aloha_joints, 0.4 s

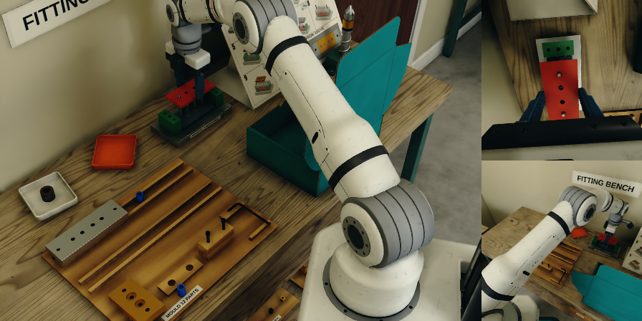R joints 47 62 58 0 60 72, 546 -520 959, 1 0 -100, -87 49 -1, 58. Torso joints 611. Base. Camera 137 646 1913, 17 -69 -70, -97 -23 0
[0.822, 1.082, 1.013, 0.006, 1.042, 1.261, 0.53, 0.611, 0.000, 0.000, 0.000]

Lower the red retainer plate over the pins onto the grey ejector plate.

[0.822, 1.090, 1.014, 0.005, 1.035, 1.262, 0.44, 0.611, 0.000, 0.000, 0.000]
